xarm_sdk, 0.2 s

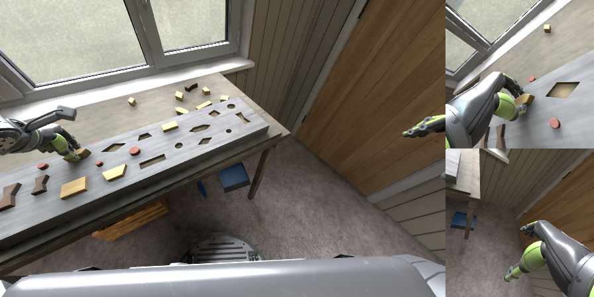R 278 -470 161, 1 0 -100, 99 -16 1, 96, tips 15 -12 123, 21 106 124, 4 106 125, -13 107 122, -28 104 102. L 377 421 73, 3 3 -100, -82 -56 -4, 16, tips 13 -30 124, 23 -60 125, 5 -61 124, -10 -43 56, -22 -42 51. Base. Head -2 51. Camera 95 -3 424, 63 -3 -78, -4 -100 0
right.set_servo_cartesian([277.7, -469.7, 161.0, 179.5, -0.2, 80.6])
right.set_gripper_position(850)
right.move_thumb(14.9, -12.1, 123.1)
right.move_index(21.1, 105.7, 124.2)
right.move_middle(4.0, 106.3, 125.3)
right.move_ring(-12.5, 106.7, 121.6)
right.move_little(-28.1, 104.4, 102.2)
left.set_servo_cartesian([376.8, 421.5, 73.4, -177.5, 0.2, -55.6])
left.set_gripper_position(139)
left.move_thumb(13.3, -29.8, 124.2)
left.move_index(22.5, -60.2, 124.9)
left.move_middle(5.0, -60.7, 124.5)
left.move_ring(-10.2, -42.6, 56.1)
left.move_little(-22.0, -42.0, 51.0)
base.move(0.0, 0.0, 0.0)
head.move(-2.3, 51.2)

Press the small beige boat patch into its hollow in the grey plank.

right.set_servo_cartesian([277.3, -469.9, 161.0, 179.5, -0.3, 80.6])
left.set_servo_cartesian([377.1, 422.4, 76.8, -177.2, 0.1, -55.6])
left.set_gripper_position(5)
left.move_thumb(17.9, -60.6, 112.0)
left.move_index(21.2, -47.6, 120.5)
left.move_middle(5.0, -48.3, 118.9)
left.move_ring(-10.5, -42.0, 55.8)
left.move_little(-21.6, -41.9, 50.9)
base.move(-0.2, -0.1, 0.0)
